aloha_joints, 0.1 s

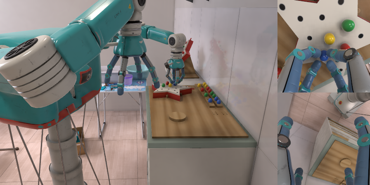R joints 87 46 -47 106 103 -113 -7, 394 -145 247, 0 0 -100, 1 100 0, 126, tips 0 -73 123, 72 0 123, 0 72 123, -72 0 123. L joints 58 86 -60 106 -87 83 -123, 420 434 68, 0 0 -100, -91 -41 0, 19, tips 0 16 122, 16 0 122, 0 -16 122, -16 0 122. Torso joints 485. Base. Camera 603 -685 436, -31 88 -36, 95 32 -2
[1.012, 1.500, -1.041, 1.847, -1.516, 1.448, -2.139, 0.15, 0.000, 0.016, 0.122, 0.016, 0.000, 0.122, 0.000, -0.016, 0.122, -0.016, 0.000, 0.122, 1.519, 0.799, -0.820, 1.857, 1.799, -1.978, -0.130, 1.00, 0.000, -0.073, 0.123, 0.072, 0.000, 0.123, 0.000, 0.072, 0.123, -0.072, 0.000, 0.123, 0.485, 0.000, 0.000, 0.000]

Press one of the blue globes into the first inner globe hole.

[1.058, 1.454, -1.035, 1.755, -1.509, 1.501, -2.112, 0.18, 0.000, 0.017, 0.123, 0.018, 0.000, 0.123, 0.000, -0.018, 0.122, -0.018, 0.000, 0.122, 1.519, 0.799, -0.821, 1.855, 1.797, -1.978, -0.132, 1.00, 0.000, -0.073, 0.123, 0.072, 0.000, 0.123, 0.000, 0.072, 0.123, -0.072, 0.000, 0.123, 0.485, 0.000, 0.000, 0.000]
